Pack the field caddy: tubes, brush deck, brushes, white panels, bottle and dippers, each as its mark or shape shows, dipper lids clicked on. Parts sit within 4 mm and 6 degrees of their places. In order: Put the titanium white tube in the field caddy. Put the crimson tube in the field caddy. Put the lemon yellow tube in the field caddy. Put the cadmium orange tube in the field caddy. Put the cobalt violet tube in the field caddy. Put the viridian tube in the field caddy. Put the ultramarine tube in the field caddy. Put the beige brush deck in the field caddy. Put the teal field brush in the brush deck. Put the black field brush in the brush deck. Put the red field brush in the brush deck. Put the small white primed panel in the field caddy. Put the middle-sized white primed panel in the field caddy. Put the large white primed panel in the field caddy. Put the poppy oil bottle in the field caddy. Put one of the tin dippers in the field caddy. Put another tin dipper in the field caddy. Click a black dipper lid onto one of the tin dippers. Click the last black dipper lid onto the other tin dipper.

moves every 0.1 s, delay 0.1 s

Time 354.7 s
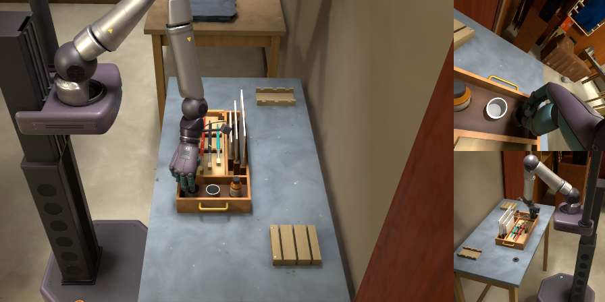C542 R475761495502600500475500403008t514530624i524555625m506552625r490543556l478542551e462628552

R500500500500500501500
hold
R499501500
hold
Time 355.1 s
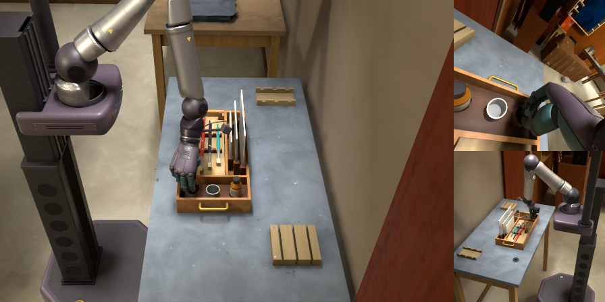C542 R475760495501600500475501403008t514531624i524556625m506553625r490543556l478542551e461628552

hold
R499500499
hold
hold
hold
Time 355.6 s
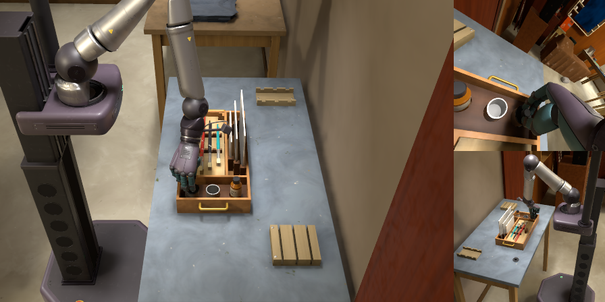C542 R475760495501600500475500403008t514531624i524556626m506553625r490543556l478542551e461628552

R499500499
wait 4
Rt501507498i499496498m500497498
Rt499500500i500499500m500499500
Rt500498500i500502500m500502500
Rt500496500i500504500m500504500
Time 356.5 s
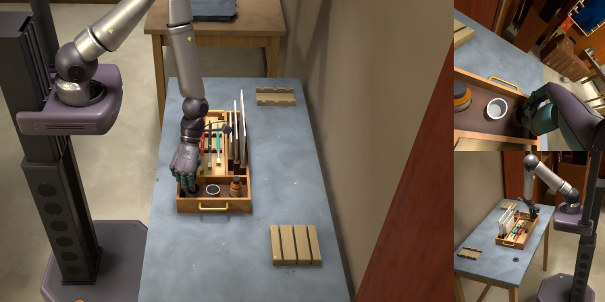C542 R475760495501600500475500403010t514530624i524557626m506553625r490543556l478542551e461627552

R499500500t501496500i500508500m500510500r500499502l500499501
Ri500508500m500511500r500500504l501497503
Rt501501500i500504500m500507500r500499505l501498505
Rt501504500m500502500r501497505
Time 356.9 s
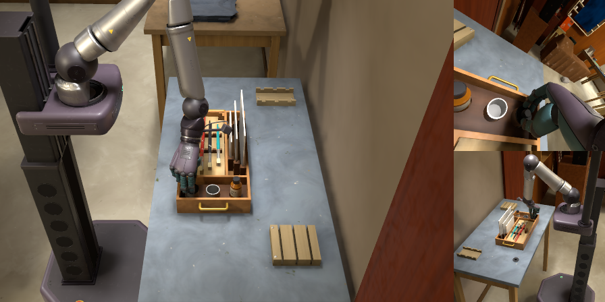C542 R475760495501600500475500403022t514526624i524564626m506562625r490542558l478540552e461628552

Ri500499500r500497504
Rr500498503l500500502
Ri500499500r500500502
Rr500500502l500500502
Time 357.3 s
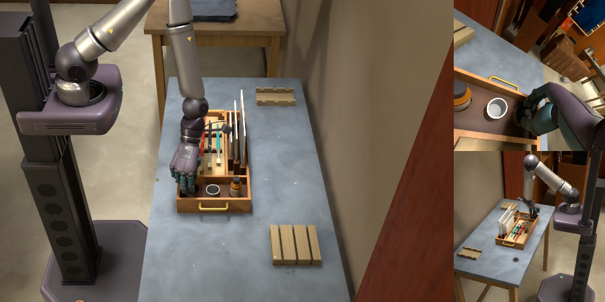C542 R475760495501600500475500403020t515529625i524564626m506564625r490540564l478539557e461627552

hold
Rr500501502l501500502
R499497500t500495500i500506500m500506501
R498485502500499500500t500488499i500511499m500511500
R497472509500498500500t500489500i500510500
R496472531500494500500t500494500
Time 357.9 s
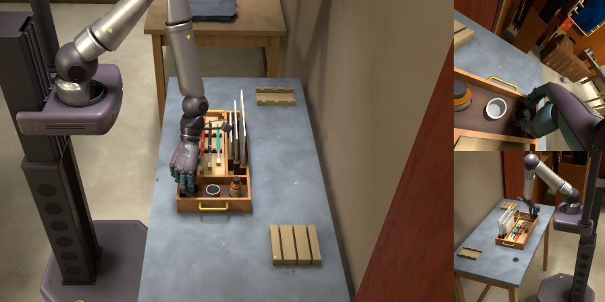C542 R475758495501600500476500403034t515522624i524571625m506572625r490541566l479539559e460626552

R495480554500490500500e469477526
R494490573500487500500e471485536
R493496580500486501500e472490539
R492499582500485501500e473494538
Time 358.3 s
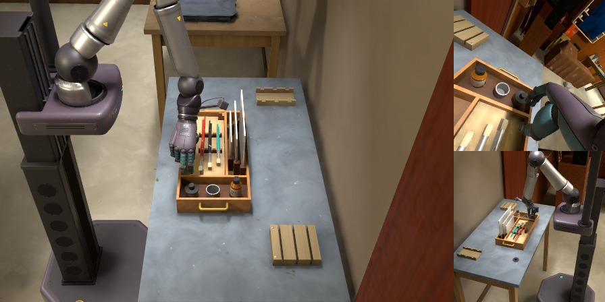C542 R474751513501600500487500401041t515519624i524575626m506575625r490541566l479539559e450618559

R493500583500485500500e474496535
R493500583500484500500e475497531
R493500583500484500500
R492500583500484500500
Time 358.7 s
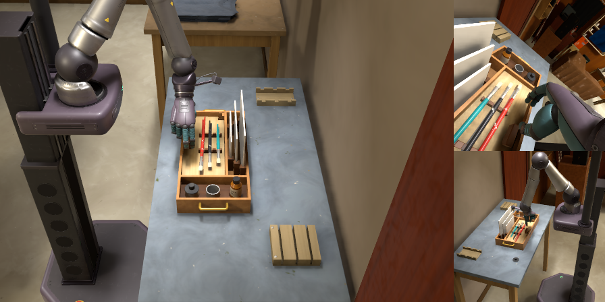C542 R472751541500600499504499400041t515519624i524575626m506575625r490541566l479539559e441616571

R492500583501485501500
R492500583501485501500
R493499582501485501500e486507523
R493499582500485500500e488510524
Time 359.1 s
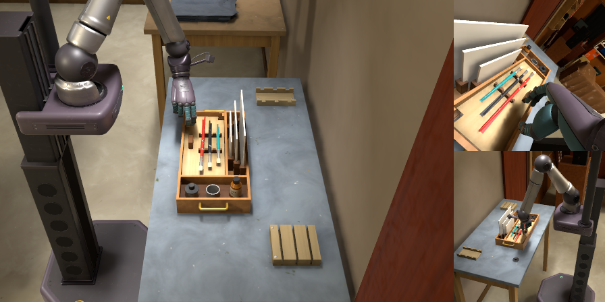C542 R469751569500600499522499402041t515519624i524575626m506575625r490541566l479539559e434617580

R493500583500485500500e489512524
R492501583501484500500e490516526
R492504581501485500500e492520528
R493518574501486500500
